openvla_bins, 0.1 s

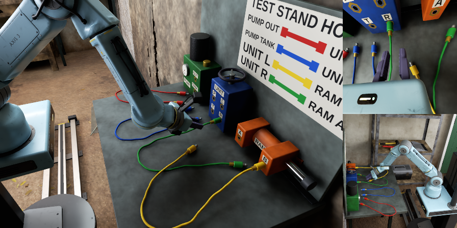R 84 35 737, 76 21 61, 44 53 -73, 22. Base. Camera 551, -2 -80 -60

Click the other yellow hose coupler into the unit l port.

119 139 118 127 117 122 79 128 128 128
